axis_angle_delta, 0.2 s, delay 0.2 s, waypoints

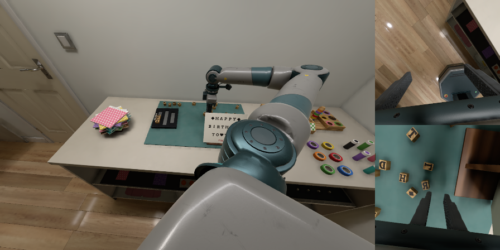R 332 -625 70, 1 0 -100, -49 87 -1, 30. L 579 218 263, 0 0 -100, 0 -100 0, 128. Base. Head -55 46. Camera 100 -68 591, 40 -57 -72, -82 -57 0

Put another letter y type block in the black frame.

right position: -11.5 -5.9 -0.1; rotation: 0.00 0.01 -1.00 37.9
left position: 0.0 0.1 0.0; rotation: -0.43 -0.90 0.09 0.1
base: 0.0 0.0 0.0
